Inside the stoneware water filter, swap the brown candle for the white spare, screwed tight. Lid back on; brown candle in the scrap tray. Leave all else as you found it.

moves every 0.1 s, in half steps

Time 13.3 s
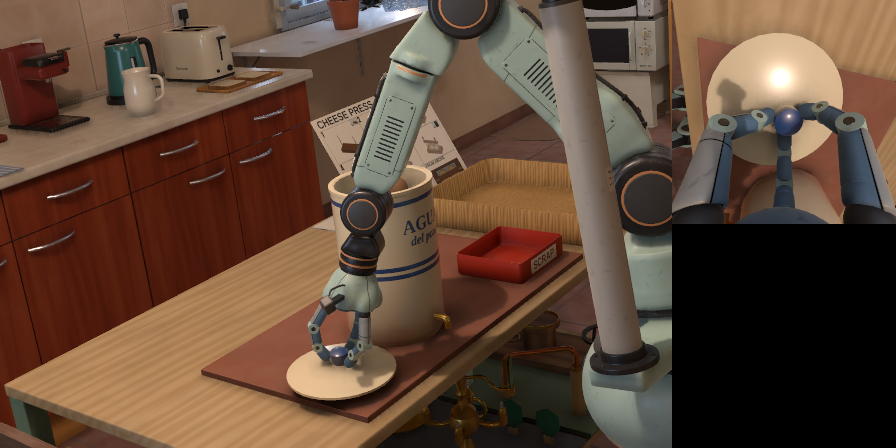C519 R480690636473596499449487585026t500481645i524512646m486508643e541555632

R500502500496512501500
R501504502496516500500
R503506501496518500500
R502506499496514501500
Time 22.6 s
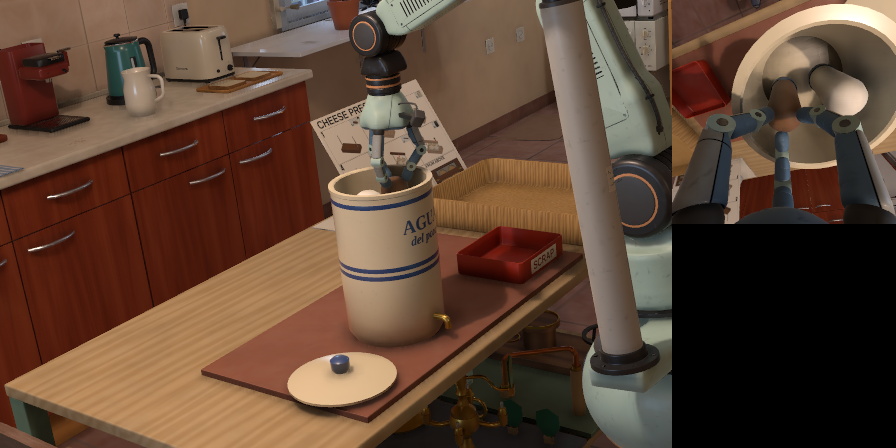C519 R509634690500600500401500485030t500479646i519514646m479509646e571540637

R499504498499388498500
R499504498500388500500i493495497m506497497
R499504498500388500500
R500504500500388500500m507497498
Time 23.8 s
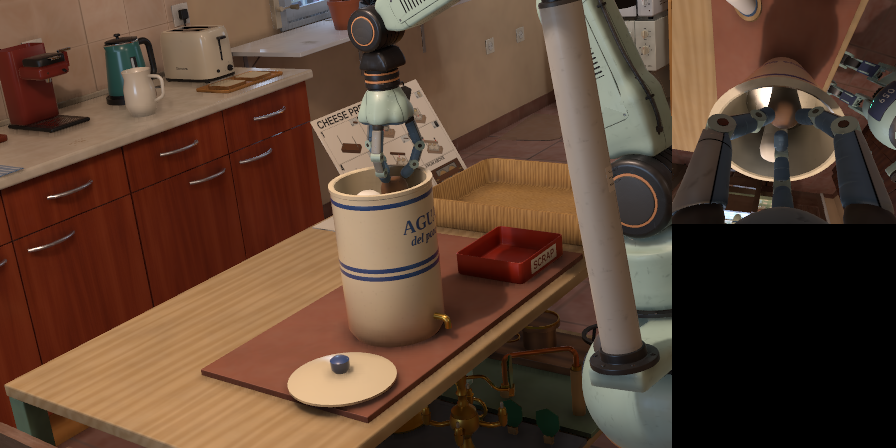C519 R509631690500600500552500415028t500479646i518514646m479508646e571540637

R502492499500594500500t500498501i502497500m502503500
R500500500500614500500t500504499i496494498m508500498
R500500500500618500500t500502500i499496500m504501500
R500500500498618501500t500506498i493495497m508497497
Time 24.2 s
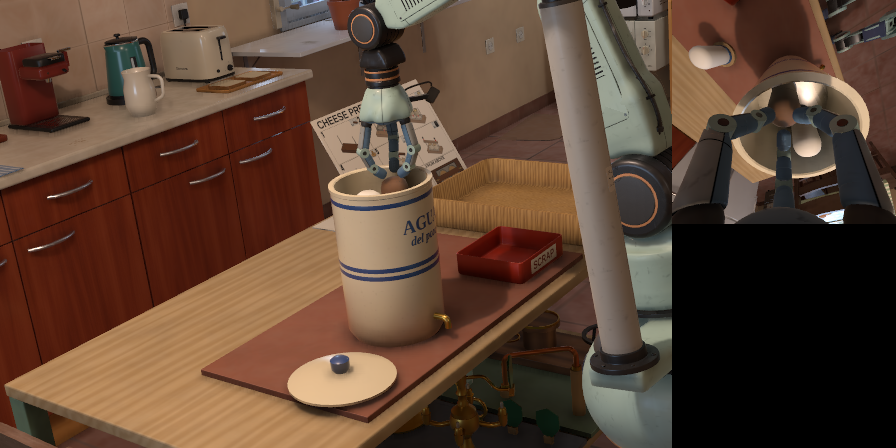C519 R509631690500600500471500404024t500480646i517510645m483510645e572540636

R500500500498620501500t500499501i502501501m498501501
R500502500500620500500i501501501m498501501
R500502500500618500500i503502502
R500500500500618500500
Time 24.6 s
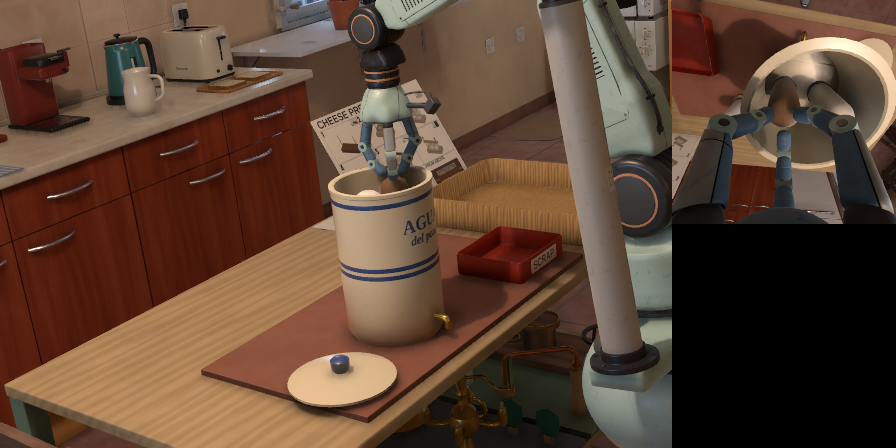C519 R509631690500600500407500463026t500479647i518511646m482510646e572540636

R500500500498620501500
R500500500498618501500
R500500500500616500500
R500500500500616500500
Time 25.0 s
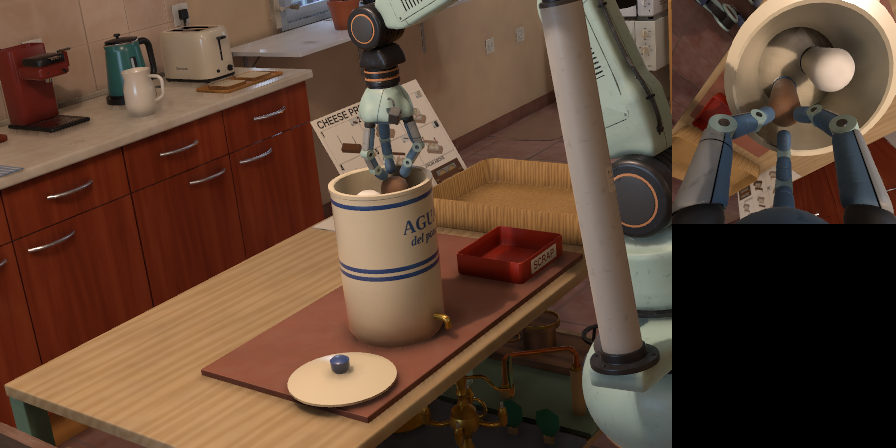C519 R509631690500600500413500549026t500479647i518511646m482510646e572540636

R500500500500618500500
R500500500500618500500
R500500500500616500500
R500500500501618502500
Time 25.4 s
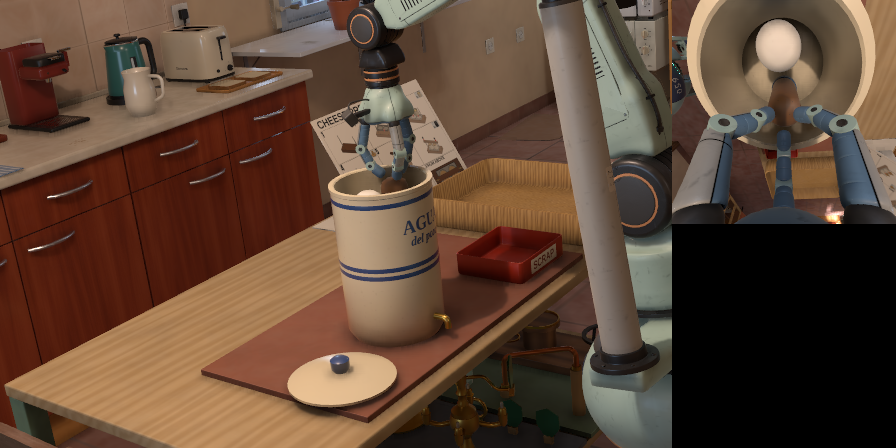C519 R509631690500600500483500599026t500479647i518511646m482510646e571540636

R500500500501618502500
R500500500498618501500
R500500500498616501500
R500500500500618500500
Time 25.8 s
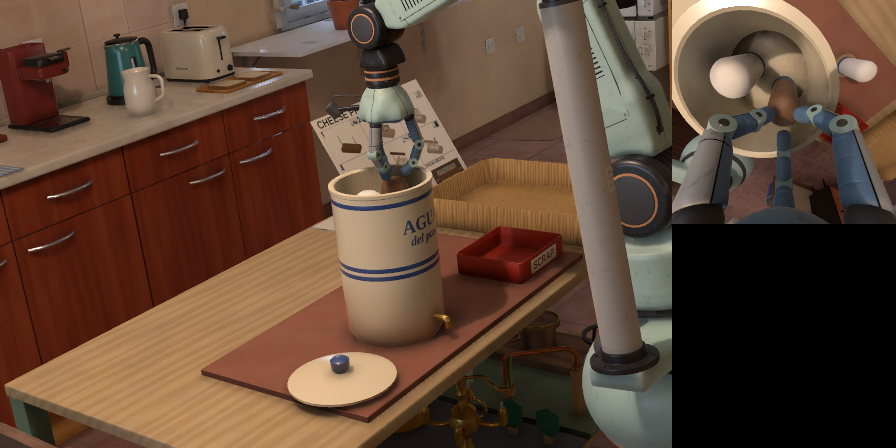C519 R509631690500600500566500575026t500479647i518511646m482510646e572540636

R500500500500620500500
R500500500500618500500
R500502500500620500500
R500506500500618500500
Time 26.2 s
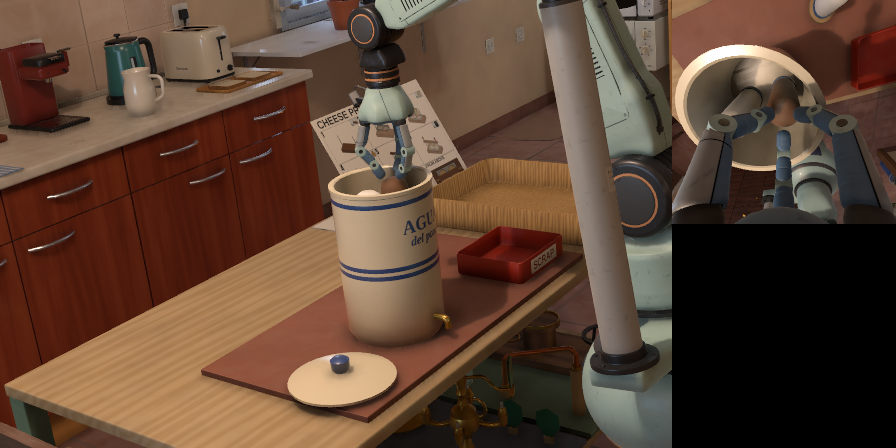C519 R509631690500600500600500496026t500479647i518511646m482510646e571540636

R500508500500610500500
R500506500500570500500
R500502500500522500500
hold
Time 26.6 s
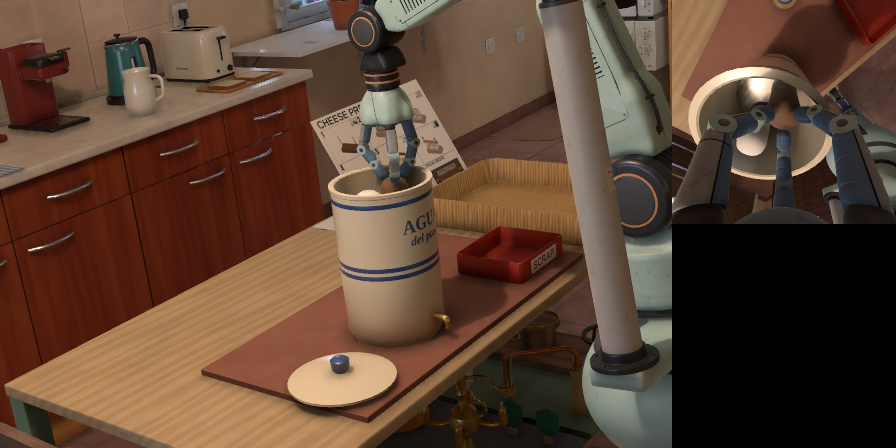C519 R509632690500600500589500455026t500479647i518511646m482510646e571540637

R500500500500500500500
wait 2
R500508500
R498516501500492500500
R498514501500450500500
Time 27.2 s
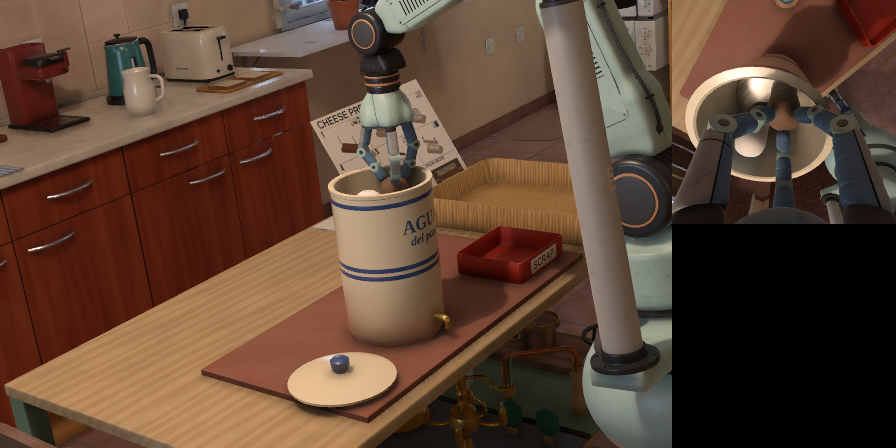C519 R509633690500600500590500457027t500479647i518511646m481510646e571540637

R498510501500406500500
R499510503500384500500m501501501
R498510501500382500500i501498501
R498510501500382500500t500499500m501502502
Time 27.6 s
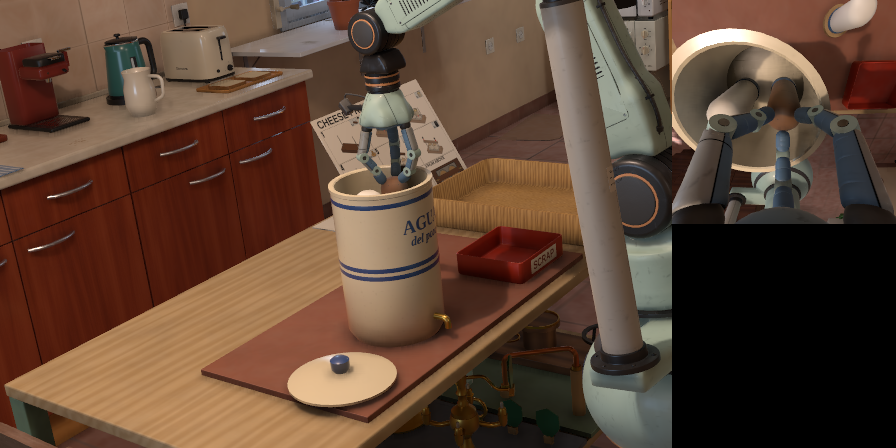C519 R509633690500600500594500533027t500479647i518512646m481509646e571540637

R498510501500380500500m501502502
R498510501500380500500
R498512501500380500500i501498501m501503502
R498512501500380500500i501497500
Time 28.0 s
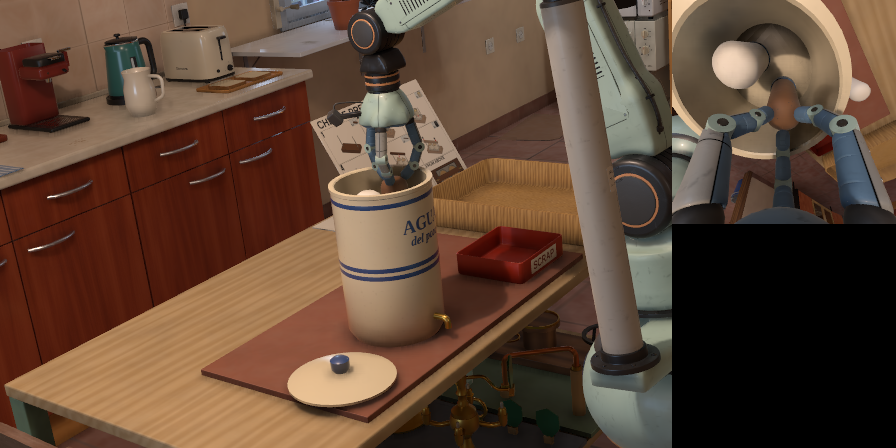C519 R510633690500600500523500597027t500478647i519511647m482509646e571540637

R498512501500378500500m501504501
R498512501500382500500t500501500
R497512499498380501500
R500508500498380501500i499498500
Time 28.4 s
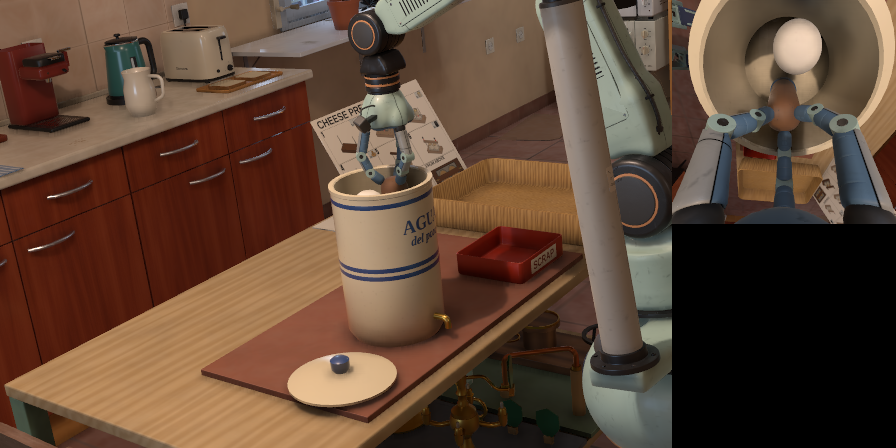C519 R509633690500600500439500579028t500479646i520511647m481512647e571540637

R500508500500378500500
R500508500502380499500i498498500
R500508500502380499500
R500508500499380498500i497498499m501500500
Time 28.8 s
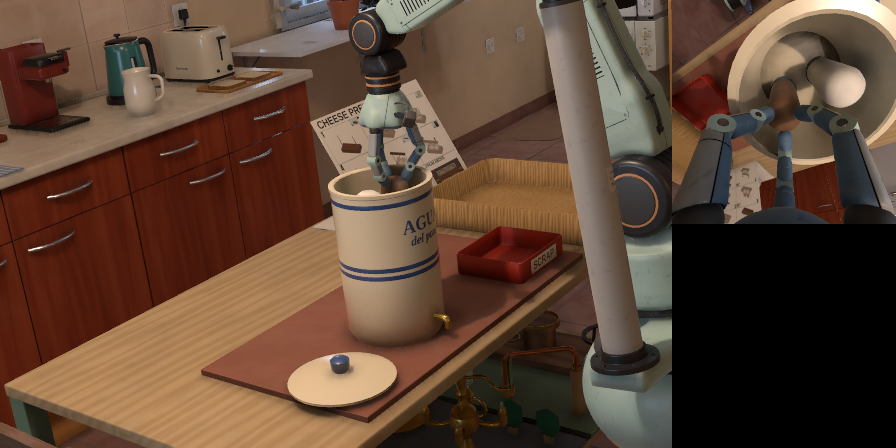C519 R509633690499600500400499502028t500479646i520511647m481512647e571540637

R501508502499380498500
R501508502500380500500
R500508500502382499500i497497499
R500508500502378499500m502499499
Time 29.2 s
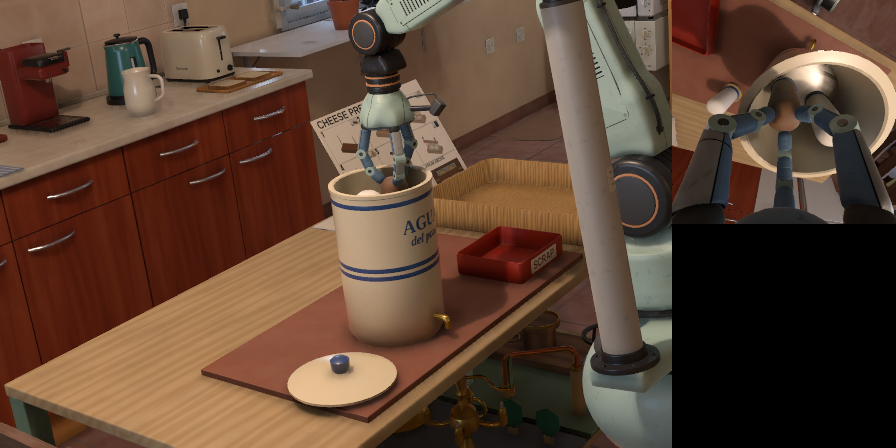C519 R509633690500600500436500423028t500479646i520511647m481512647e571540637

R498508501500380500500i496497499
R499508503500382500500
R501508502502380499500t500500501i496496498m503499499
R498508501502380499500m503498499
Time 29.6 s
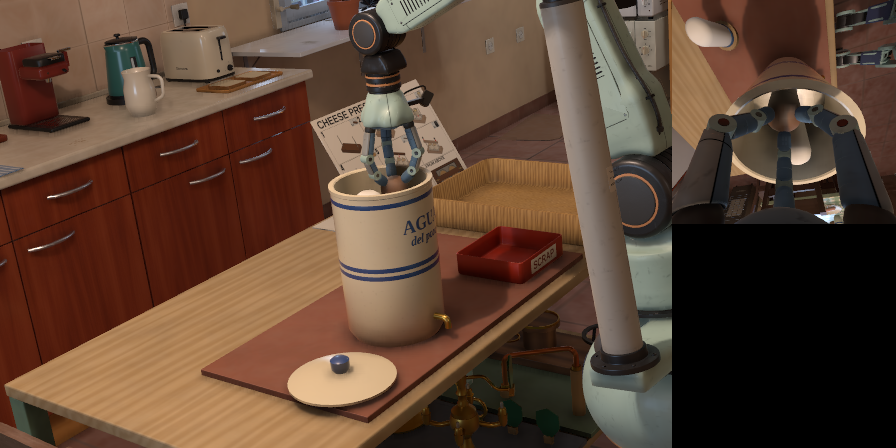C519 R509633690500600500519500402028t500479647i519512647m480512647e571540637

R498506501500386500500t500494501i500498498m499501499
R499494503500428500500t500493500i501498498m498501499
R498482501500482500500t500493500i501499498
R500484500500544500500t500497500i502500500m498501500
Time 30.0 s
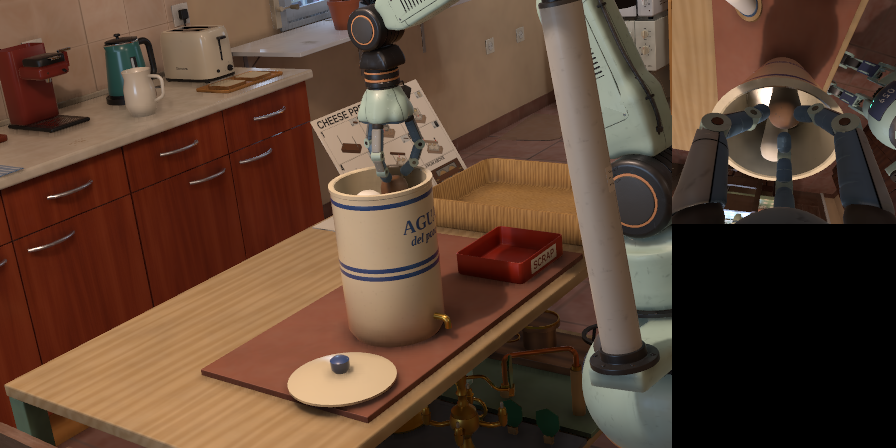C519 R509631690500600500552500415034t500472647i520510645m479513646e571540637

R502494499500594500500t500505500i498500501m502498500
R500500500500614500500t500507498i495498499m506496498
R500500500498618501500t500505500i498500501m503498501
R500500500498620501500t500507498i493497498m507496498
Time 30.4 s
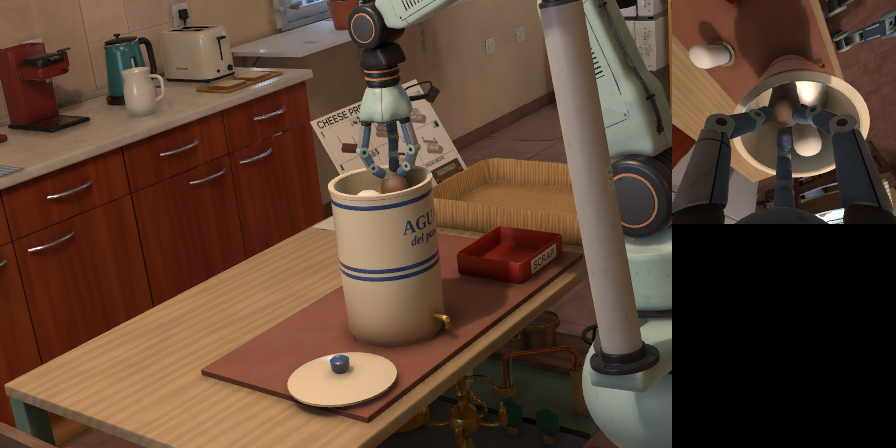C519 R509630690500600500482500402025t500478646i517509645m482510645e572540636

R500500500500620500500t500512495i486492493m514492493
R500500500500618500500t500500501i501501501m499501500
R500500500498618501500t500496502
R500500500498618501500
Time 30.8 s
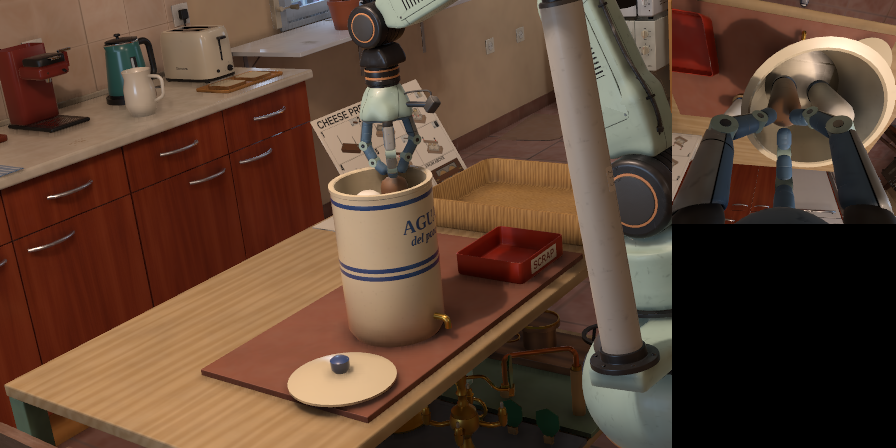C519 R509630690500600500412500453018t500482646i514508645m486508644e572540636

R500500500500618500500
R500500500500616500500m498501501
R500500500498618501500
R500500500498618501500
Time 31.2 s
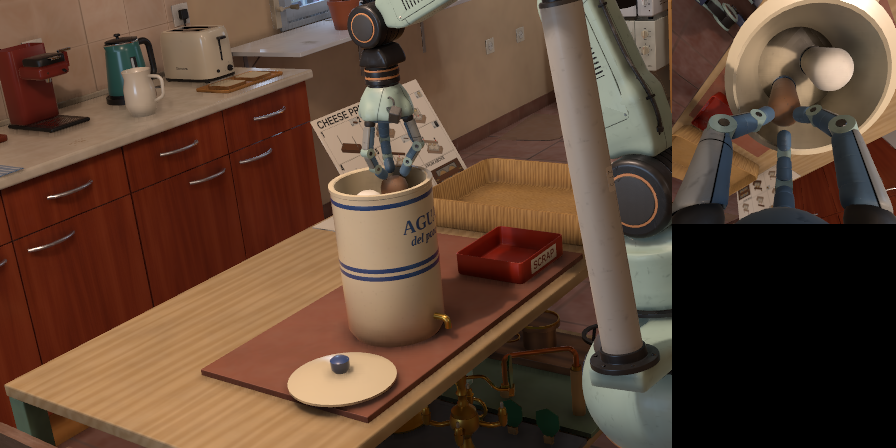C519 R509630690500600500413500548026t500479647i518510647m482511646e572540636

R500500500500620500500
R500500500500620500500
R500500500500618500500
R500502500500618500500
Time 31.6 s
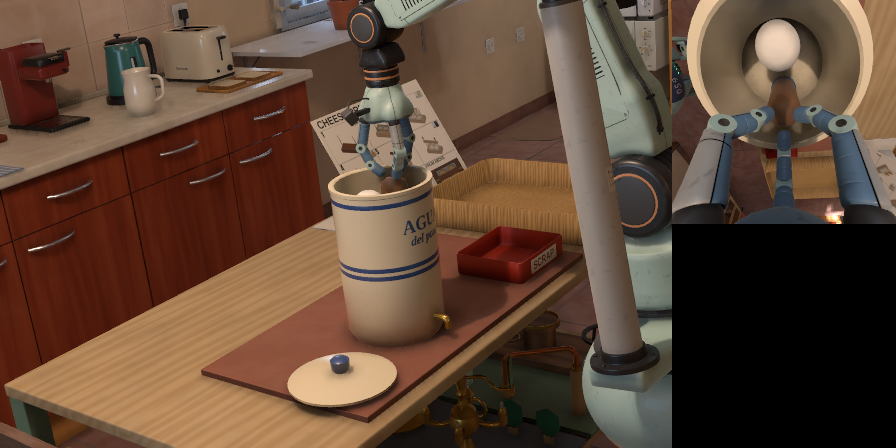C519 R509630690500600500484500599026t500479647i518510647m482511646e572540636

R500502500500618500500
R500500500499618503500
R500500500501618502500
R500500500500618500500
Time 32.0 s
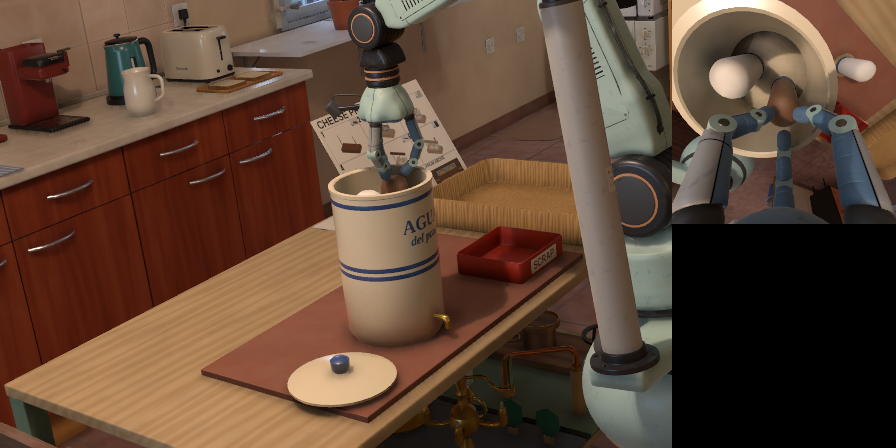C519 R509630690500600500566500575026t500479647i518510647m482511646e572540636

R500500500500618500500
R500500500500618500500
R500500500498618501500
R500504500498618501500
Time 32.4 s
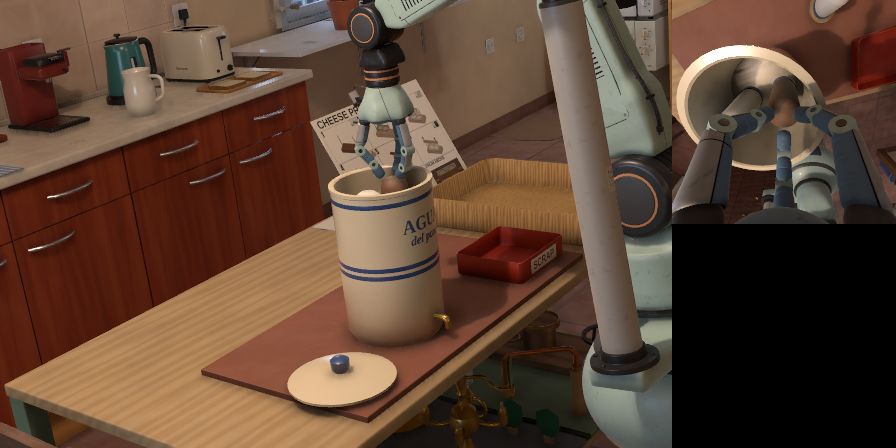C519 R509630690500600500600500506026t500479647i518510647m482511646e571540637

R500508500500610500500
R500506500500568500500
R500502500500526500500
hold
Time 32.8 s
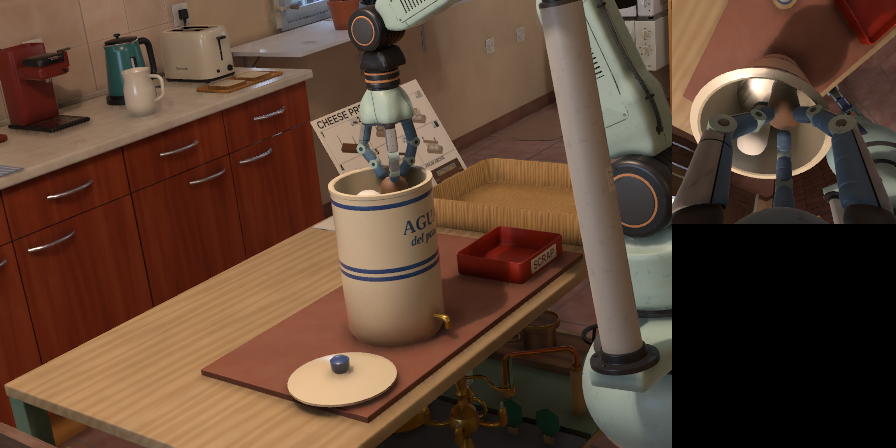C519 R509631690500600500589500455026t500479647i518510647m482511646e571540637

hold
R500508500
R500516500500490500500
R500514500500450500500
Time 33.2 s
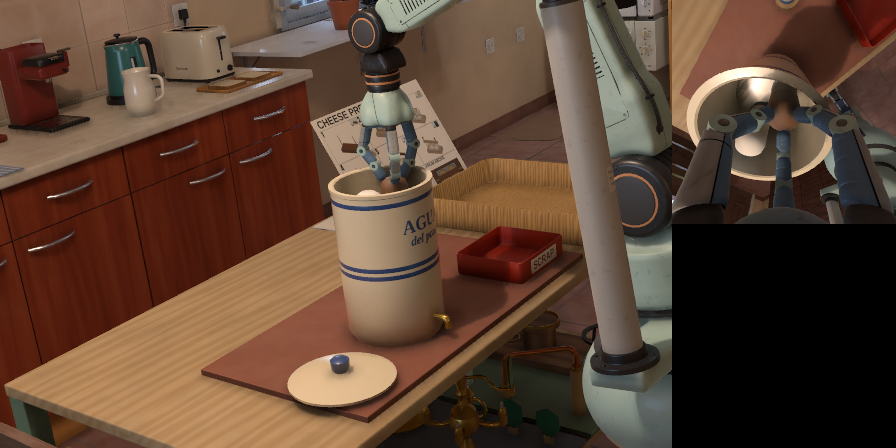C519 R509632690500600500590500457026t500479647i518511646m481510646e571540637

R498512501502406499500
R498512501502386499500i501499501
R498510501500380500500
R498510501500380500500i502499501m501502501
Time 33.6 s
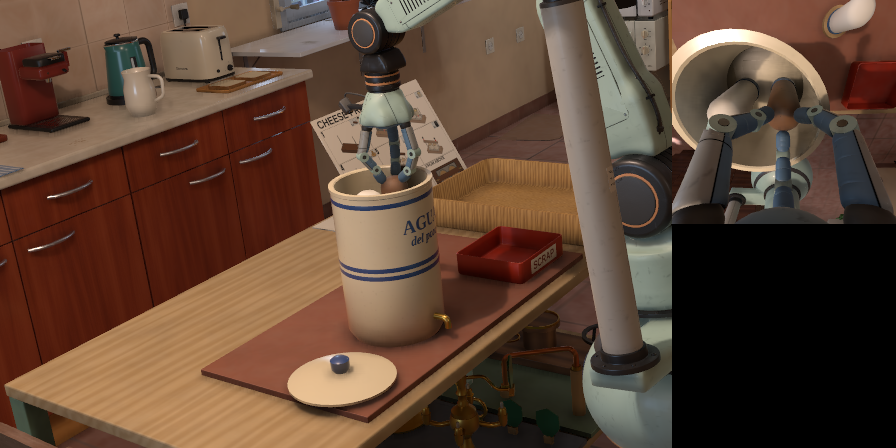C519 R509632690500600500590500543027t500479647i518512646m481510646e571540637

R498510501500380500500i502498501
R498510501500380500500m502502502
R500510500500380500500
R500510500500380500500
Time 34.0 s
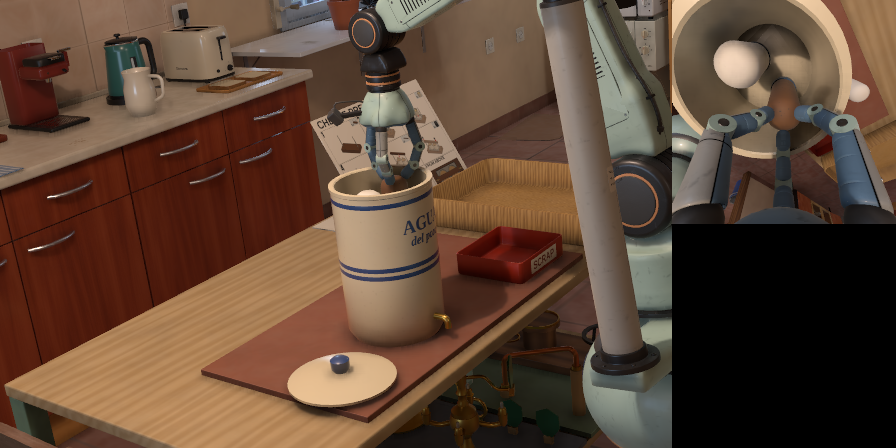C519 R510632690500600500533500594027t500479647i520511647m481510646e571540637

R498512501500380500500
R496512501500378500500m501503502
R498512501500380500500t500500499
R498512501499382498500i499498499m501504501
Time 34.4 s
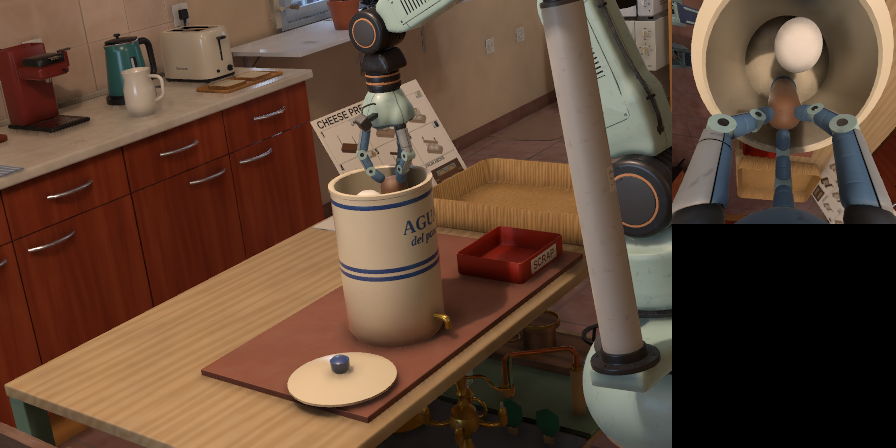C519 R510632690500600501438499579028t500478646i521511647m482510647e571540637

R497512499497380499500i498498499
R500508500498380501500m501503500
R500506500500382500500t500501500
R500506500502380499500t500499501i497498499m503500500
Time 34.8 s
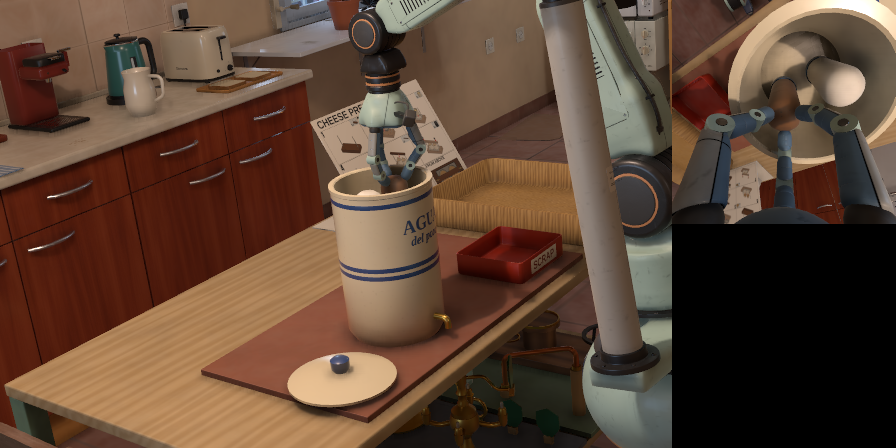C519 R509633690500600500400500502029t500478646i520512647m481512647e571540637

R500508500499380498500t500502499i493496497m507495497
R500506500499378498500t500504499i491495496m508494496
R500506500500380500500
R503506501502380499500
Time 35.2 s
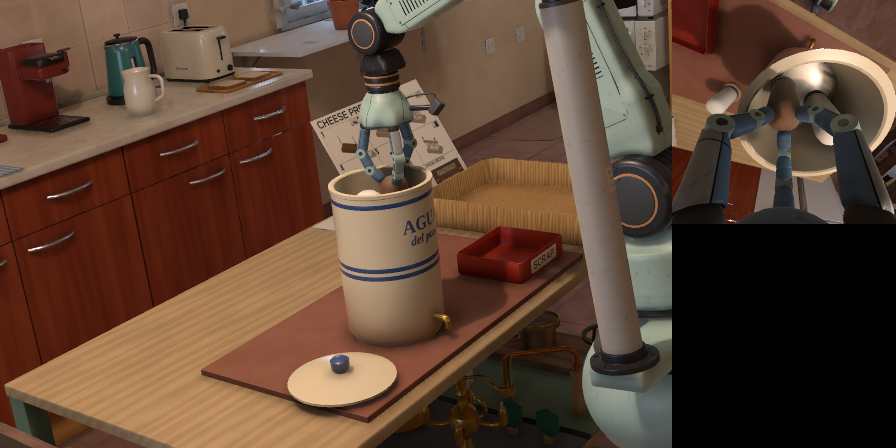C519 R509633690499600500435499424028t500479646i520512647m481511647e571540637

R503506501502380499500m509495496
R501506502502378499500i492494497
R501506502500378500500
R501506502499380498500
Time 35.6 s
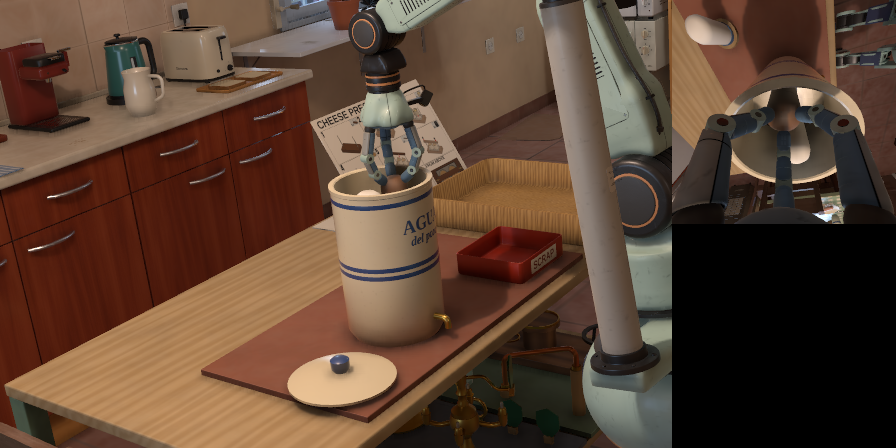C519 R509633690499600500509500400028t500479646i519512647m481511647e571540637

R501504502502390499500t500502499i494496497m507496497
R501494502502430499500t500501500i498499499m503499499
R501482502500482500500t500499500i501501500m499501500
R499484503500540500500t500496500i504502500m497502500
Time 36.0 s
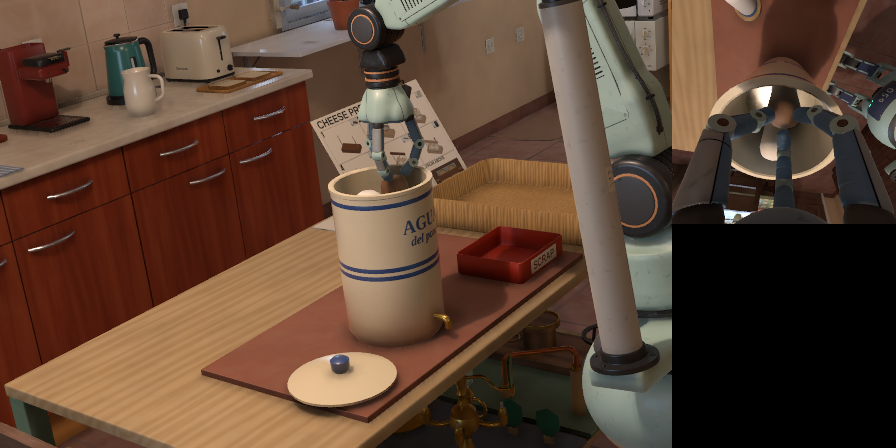C519 R509630690500600500553500415027t500479646i518512646m482510647e572540636

R501494502500586500500t500500501i501500501m498501501
R500500500500606500500m501500500
R500500500500608500500i498498500
R500500500500610500500t500501500
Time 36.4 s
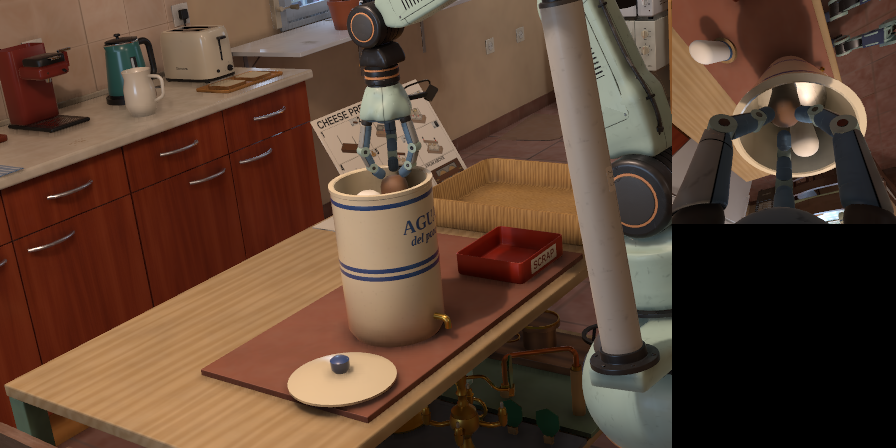C519 R509630690500600500488500401028t500479647i519512647m481511647e572540636

R500500500500608500500
R500500500500608500500t500499500
R500500500498610501500
R500500500498608501500
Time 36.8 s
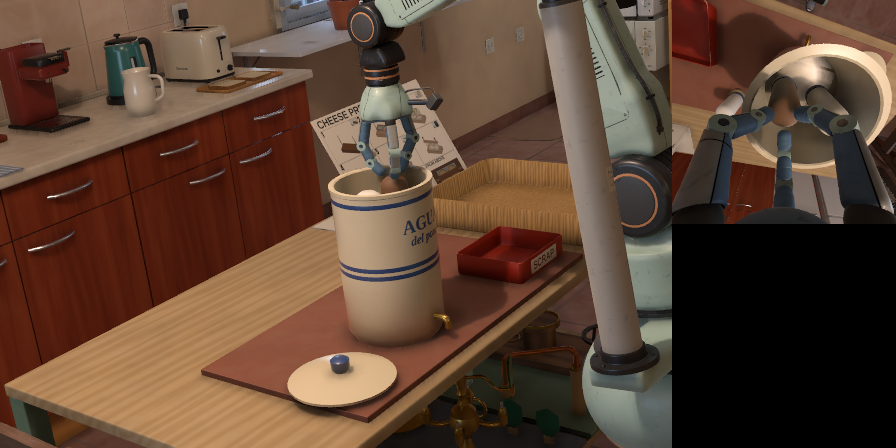C519 R509630690500600500413500450027t500479647i519511647m482511647e572540636

R500500500500608500500
R500502500500608500500
R500502500500608500500
R500500500500610500500
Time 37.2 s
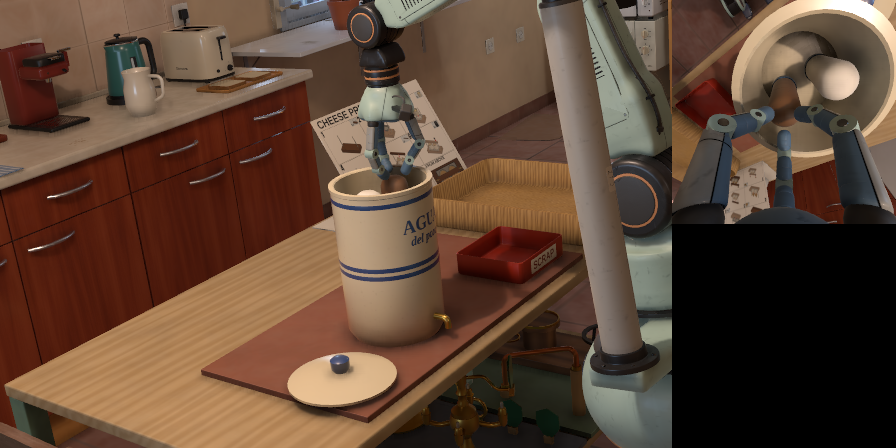C519 R509630690500600500404500529027t500478647i519511647m482511647e572540636

R500500500500610500500
R500500500501608502500
R500500500501608502500
R500500500498608501500
